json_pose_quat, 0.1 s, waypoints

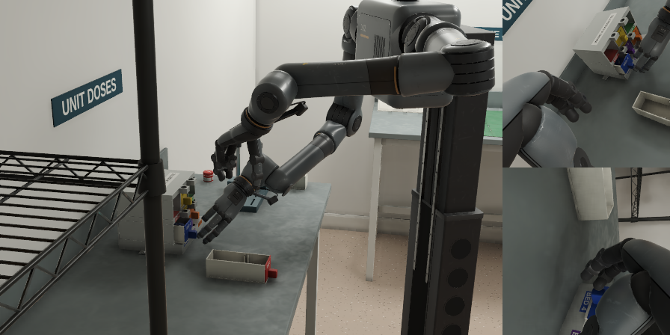R 545 -54 45, 63 -28 -73, 41 91 0, 71, tips 17 3 124, 28 90 125, 6 90 125, -13 41 67. L 522 290 311, 1 1 -100, -58 81 1, 72, tips 17 -2 124, 28 -91 125, 6 -91 124, -13 -40 66. Base. Camera 764 1594 771, -19 -93 -31, -98 20 0
{"right": {"position": [0.545, -0.054, 0.045], "rotation": [0.362, 0.194, 0.908, -0.077], "gripper": 0.071, "thumb": [0.017, 0.003, 0.124], "index": [0.028, 0.090, 0.125], "middle": [0.006, 0.090, 0.125], "ring": [-0.013, 0.041, 0.067]}, "left": {"position": [0.522, 0.290, 0.311], "rotation": [0.005, -0.305, 0.952, 0.005], "gripper": 0.072, "thumb": [0.017, -0.002, 0.124], "index": [0.028, -0.091, 0.125], "middle": [0.006, -0.091, 0.124], "ring": [-0.013, -0.040, 0.066]}, "base": [0.000, 0.000, 0.000]}

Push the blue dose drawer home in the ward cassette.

{"right": {"position": [0.548, -0.055, 0.044], "rotation": [0.357, 0.195, 0.910, -0.075], "thumb": [0.017, 0.002, 0.124], "middle": [0.006, 0.091, 0.125]}, "left": {"position": [0.523, 0.290, 0.310], "gripper": 0.073}, "base": [0.000, 0.000, 0.001]}
